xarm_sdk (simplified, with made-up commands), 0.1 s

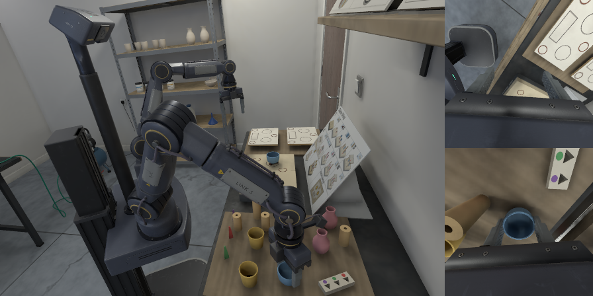R 364 -505 45, -1 0 -100, 8 -100 0, 52. L 522 259 237, 0 -10 -99, 100 -5 0, 90. Base. Camera 130 -880 644, 23 86 -45, 94 -32 -12
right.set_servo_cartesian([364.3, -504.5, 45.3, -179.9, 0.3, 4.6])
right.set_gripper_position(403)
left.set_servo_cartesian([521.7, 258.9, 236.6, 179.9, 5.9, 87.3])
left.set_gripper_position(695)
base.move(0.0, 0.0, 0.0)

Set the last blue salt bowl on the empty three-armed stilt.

right.set_servo_cartesian([365.0, -504.2, 55.3, -179.9, 0.2, 4.6])
right.set_gripper_position(347)
left.set_servo_cartesian([521.7, 259.0, 236.6, 179.9, 5.9, 87.3])
